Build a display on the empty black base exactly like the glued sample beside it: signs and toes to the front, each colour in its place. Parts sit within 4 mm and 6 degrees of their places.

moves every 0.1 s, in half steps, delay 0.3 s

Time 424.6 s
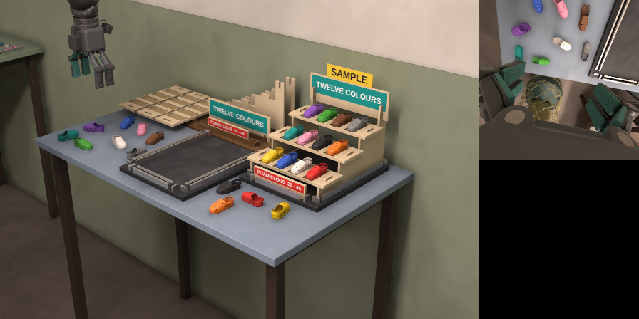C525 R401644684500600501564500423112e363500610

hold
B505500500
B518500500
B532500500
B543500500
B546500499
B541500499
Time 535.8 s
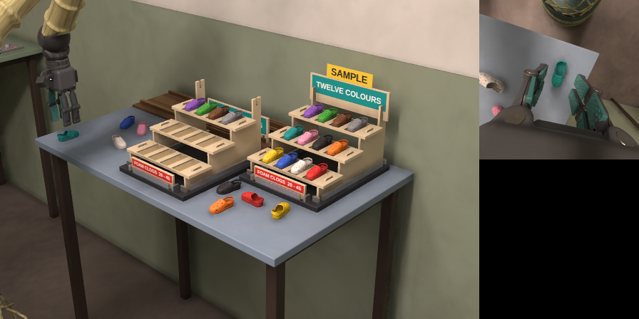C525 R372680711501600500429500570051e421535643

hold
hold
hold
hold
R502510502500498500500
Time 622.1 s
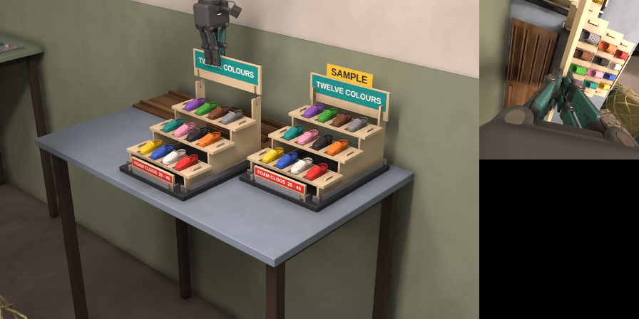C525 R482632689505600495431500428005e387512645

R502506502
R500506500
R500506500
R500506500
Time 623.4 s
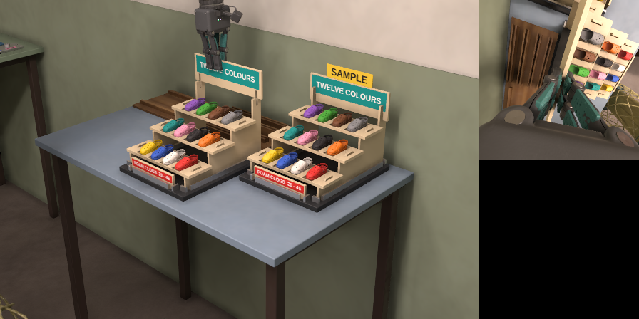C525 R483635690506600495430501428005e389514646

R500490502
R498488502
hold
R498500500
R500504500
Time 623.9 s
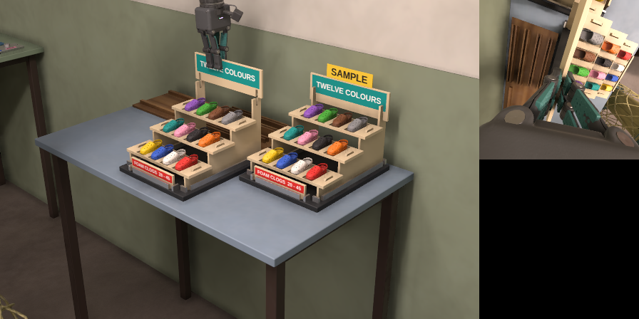C525 R483634690505600495431500428005e389514646

R500506500
R500506500
R498508500
R498508500
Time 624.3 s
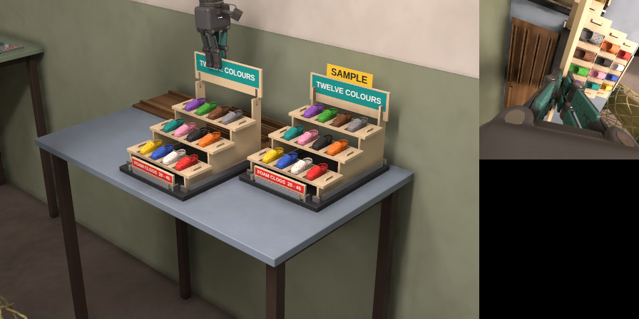C525 R483634690505600495431500428005e388514646

R500506500
hold
R500500500
hold
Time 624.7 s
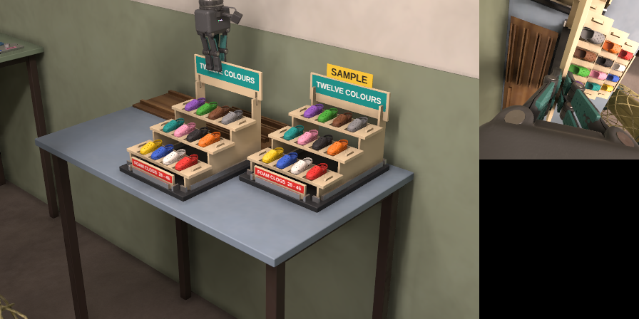C525 R483636690505600495431500428005e389514646

hold
R498506500
R498512500
R498514500
R498514500
R498512500
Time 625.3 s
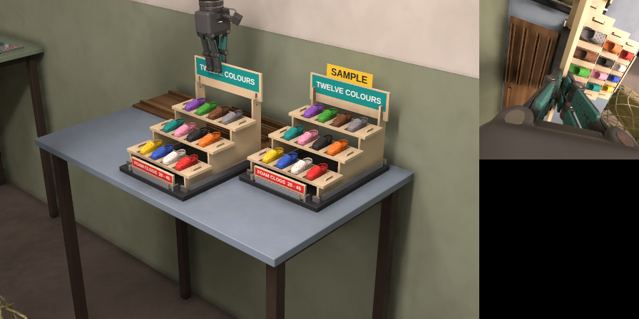C525 R482637690505600495431500428005e389515647

R500508498
R498504498
hold
R496504498
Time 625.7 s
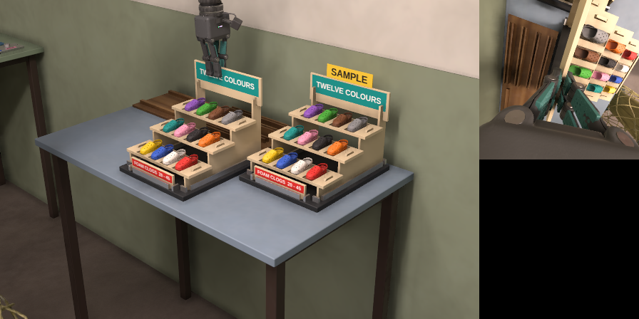C525 R482640690505600495431500428005e390516647

hold
R496504498
hold
R496500496
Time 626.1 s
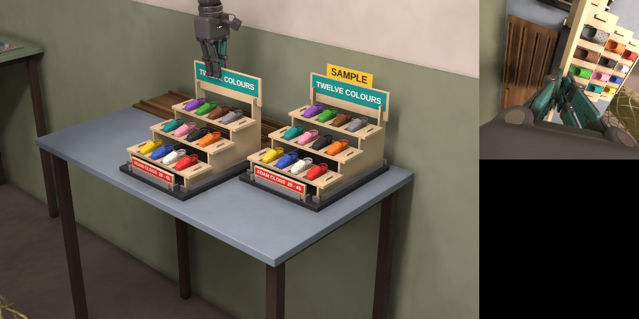C525 R482640690506600495431501428005e390515647

R496500496498498500500
R498502498
R500502502
R500502502
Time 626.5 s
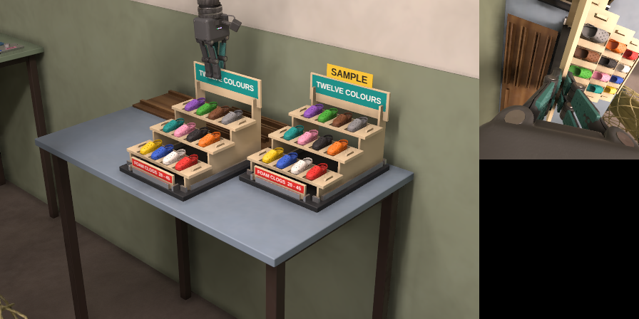C525 R482641690506600496430501428005e390515647

R500500500
hold
hold
R500504500
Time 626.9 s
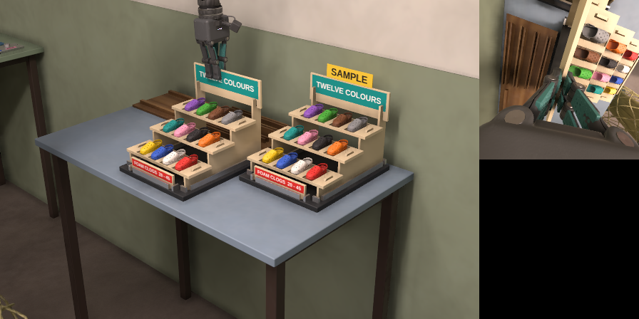C525 R482642690506600495431500428005e390516648

R500508500
R500512500
R498512500
R498510500
R498508500
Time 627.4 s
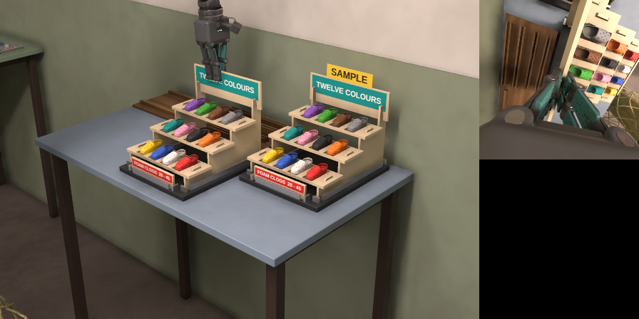C525 R482643690506600495431500428005e391516648

hold
R500502500500498500520
hold
hold
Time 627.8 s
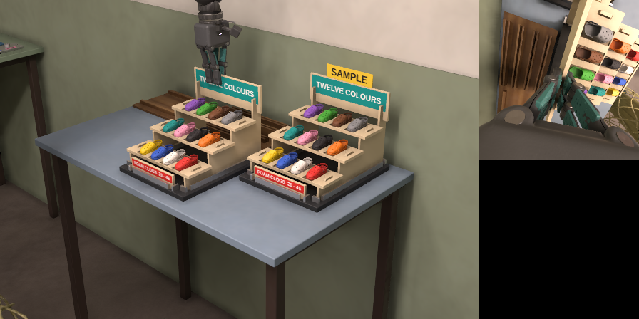C525 R482645690506600495431500428005e391517649

hold
hold
hold
R500490500
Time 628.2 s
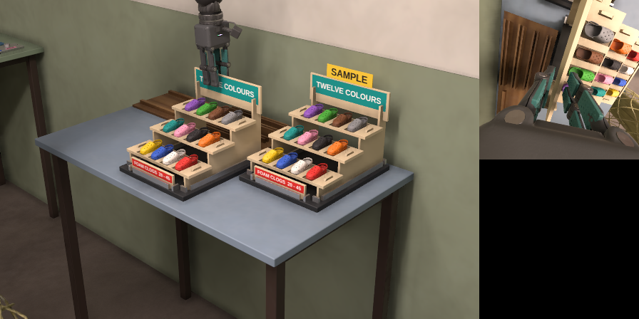C525 R482645690506600495431500428026e392517649

R500476500
R498452500
R496432496500500500507
R493418486500502502500
R489414472502502504519
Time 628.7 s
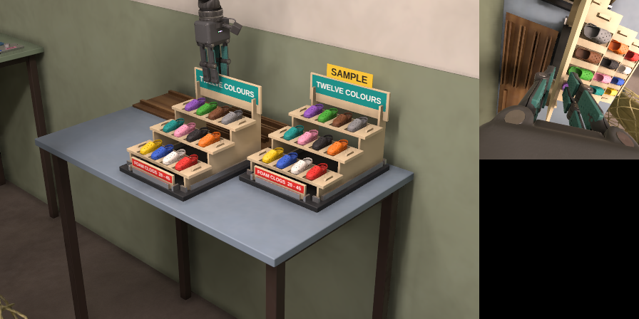C525 R482642690506600495431500427026e391516648

R484418457504500504500
R480426445504500506512
R478436443504500506500
R478450449504500506505
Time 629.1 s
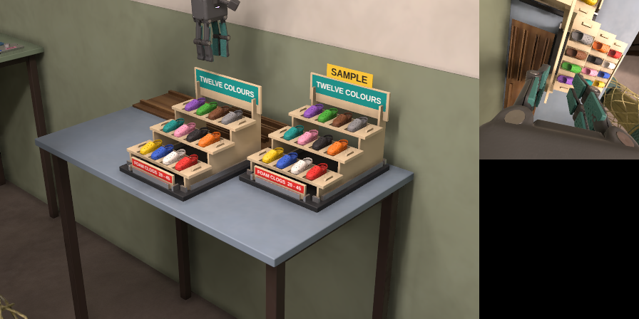C525 R480625686504600496431500428045e385509642

R483468463504500504500
R491482476
R496492488500500502500
R498498498
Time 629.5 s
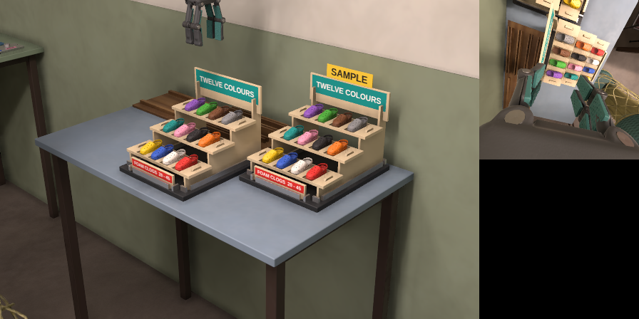C525 R476612674501600500431500428060e379500629

hold
hold
hold
hold
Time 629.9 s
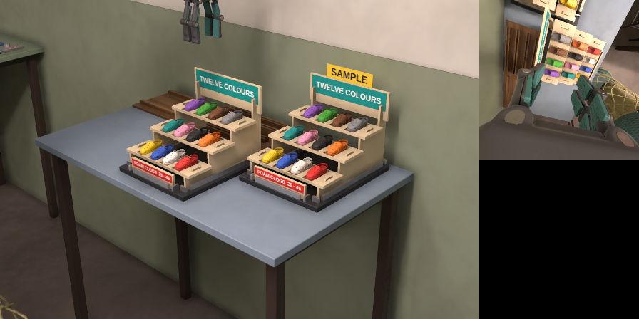C525 R475610672500600500431500428060e378498626

hold
hold
hold
hold
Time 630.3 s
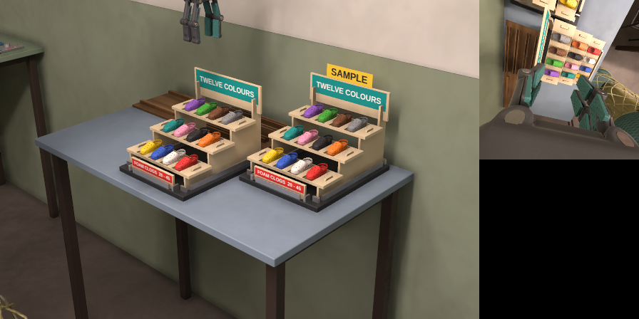C525 R475610672500600500431500428060e378498626

hold
hold
hold
hold
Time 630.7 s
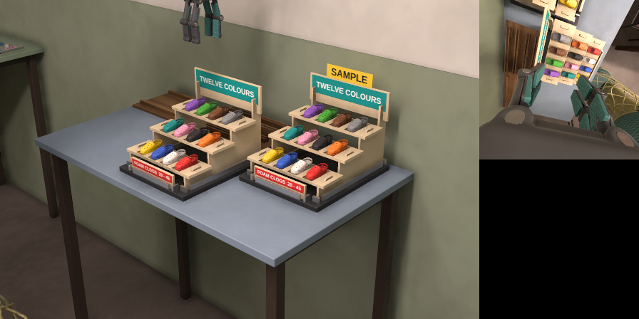C525 R475610672500600500431500428060e378498626

done
